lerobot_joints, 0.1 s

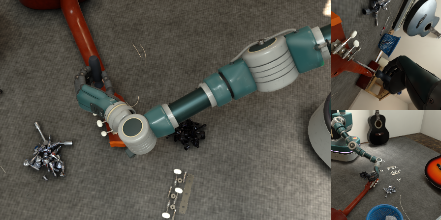R joints 50 25 -31 27 141 75 -162, 585 -573 147, -57 -79 -24, 82 -57 -8, 18, tips 4 28 123, 22 61 125, 4 63 126, -12 64 123, -27 60 109. Torso joints 9. Camera 823 -87 1004, -34 -33 -88, -80 60 8
{"j1.pos": 50.3, "j2.pos": 25.0, "j3.pos": -30.9, "j4.pos": 27.4, "j5.pos": 141.0, "j6.pos": 75.0, "j7.pos": -161.6, "grip.pos": 19, "thumb_x.pos": 4.4, "thumb_y.pos": 28.5, "thumb_z.pos": 122.9, "index_x.pos": 21.8, "index_y.pos": 60.7, "index_z.pos": 124.6, "middle_x.pos": 4.4, "middle_y.pos": 63.1, "middle_z.pos": 126.0, "ring_x.pos": -12.3, "ring_y.pos": 63.9, "ring_z.pos": 123.1, "little_x.pos": -27.2, "little_y.pos": 60.3, "little_z.pos": 109.0, "t1.pos": 8.8}

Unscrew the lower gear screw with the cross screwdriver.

{"j1.pos": 49.8, "j2.pos": 25.2, "j3.pos": -30.8, "j4.pos": 28.3, "j5.pos": 141.1, "j6.pos": 75.5, "j7.pos": -161.8, "grip.pos": 3, "thumb_x.pos": 8.9, "thumb_y.pos": 51.5, "thumb_z.pos": 115.9, "index_x.pos": 20.8, "index_y.pos": 49.8, "index_z.pos": 120.7, "middle_x.pos": 4.7, "middle_y.pos": 56.7, "middle_z.pos": 123.9, "ring_x.pos": -12.0, "ring_y.pos": 60.0, "ring_z.pos": 122.1, "little_x.pos": -26.6, "little_y.pos": 59.6, "little_z.pos": 108.8, "t1.pos": 8.8}
